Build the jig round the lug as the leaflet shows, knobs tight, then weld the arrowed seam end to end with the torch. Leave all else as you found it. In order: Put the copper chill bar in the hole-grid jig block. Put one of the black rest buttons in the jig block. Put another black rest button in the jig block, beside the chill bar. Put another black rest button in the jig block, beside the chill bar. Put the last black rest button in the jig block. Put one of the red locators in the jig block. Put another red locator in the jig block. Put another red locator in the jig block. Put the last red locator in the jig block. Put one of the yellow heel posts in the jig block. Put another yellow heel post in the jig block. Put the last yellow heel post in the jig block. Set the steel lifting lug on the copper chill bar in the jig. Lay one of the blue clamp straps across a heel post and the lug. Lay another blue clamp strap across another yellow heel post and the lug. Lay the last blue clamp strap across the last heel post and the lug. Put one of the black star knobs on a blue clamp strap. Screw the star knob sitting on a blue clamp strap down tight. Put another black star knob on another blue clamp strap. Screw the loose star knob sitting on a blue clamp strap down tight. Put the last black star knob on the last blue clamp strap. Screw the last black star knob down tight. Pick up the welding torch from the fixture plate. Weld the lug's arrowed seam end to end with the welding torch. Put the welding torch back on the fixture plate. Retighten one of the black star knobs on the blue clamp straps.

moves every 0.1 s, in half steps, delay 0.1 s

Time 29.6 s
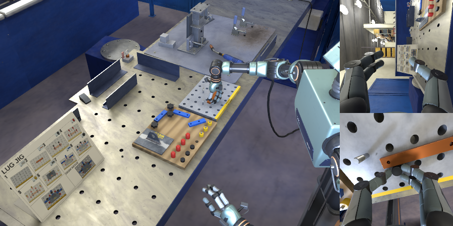C542 R555811621502600500571498571020t500480644i512519646m488517646e628740596 L525757421436498577495600498055t500537645i512465646m488465646e640759354

R475452432500494500500i500503500m500505500
R460462402500494500500t500498501
R453478387500494500500t500498501i500502501m500503501
R449490380500494500500t500498501
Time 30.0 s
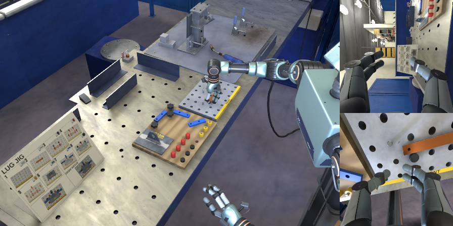C542 R547804603502600500567498574027t500477645i512522646m488522646e624746592 L526757420436498577495600498055t500537645i512465646m488465646e640759355

R450496382500494502500i500501500
R451498380500492502500t500499500
R453498380500492500500
R453498380500492500500
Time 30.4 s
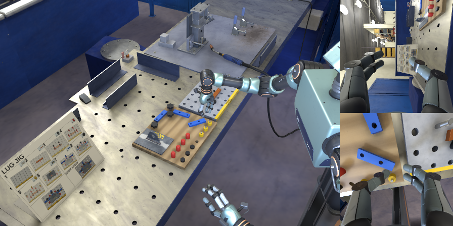C542 R536804579502600501564498577029t500476645i512523646m488523647e613761574 L526757420436498577495600498055t500537645i512465646m488465646e640759354

R451498380500492502500
R451498380500494502500
R452498384500494500500
R452498382500492500500
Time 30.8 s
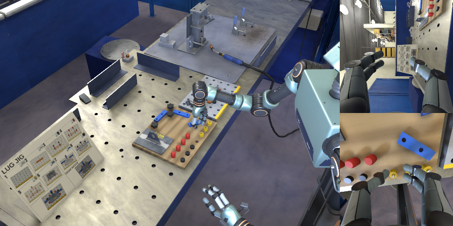C542 R524804554501600500560499580030t500476645i512523646m488523647e600768550 L526757420436498577495600498055t500537645i512465646m488465646e640759354

R452500384500492502500
R452500382500492502500
R452500382500494502500
R453502387500494502500
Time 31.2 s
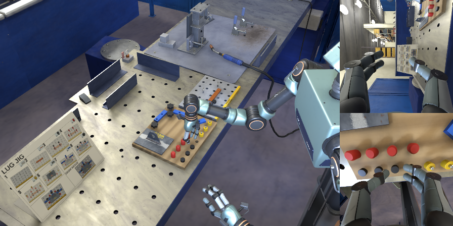C542 R513804530501600500555499583030t500476645i512523646m488523647e590766528 L526757420436498577495600498055t500537645i512465646m488465646e640759354

R455506391500494502500
R467514422500494502500
R481520453
R494514480
